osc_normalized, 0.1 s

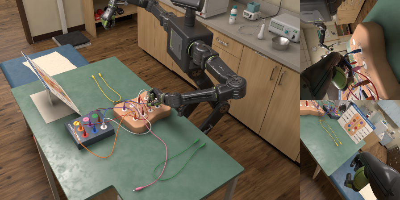R 403 -429 1109, -1 1 -100, 81 58 0, 11, tips 17 28 107, 17 66 108, 6 43 74, -10 40 66, -21 39 60. L 391 290 998, 74 -40 -55, 48 88 0, 0, tips 17 -37 107, 19 -51 108, 7 -45 66, -10 -42 59, -21 -41 53. Base. Camera 806 1438 1989, -28 -73 -62, -94 35 1

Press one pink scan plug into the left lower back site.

[0.000, 0.000, 0.000, 0.000, 0.000, 0.000, 0.76, 0.000, 0.000, 0.000, 0.000, 0.000, 0.000, 0.000, 0.000, 0.000, 0.000, 0.000, 0.000, 0.000, 0.000, 0.000, 0.001, -0.007, -0.013, 0.000, 0.000, 0.000, 0.99, 0.000, 0.000, 0.000, 0.000, 0.000, 0.000, 0.000, 0.000, 0.000, 0.000, 0.000, 0.000, 0.000, 0.000, 0.000, 0.000, 0.000, 0.000]
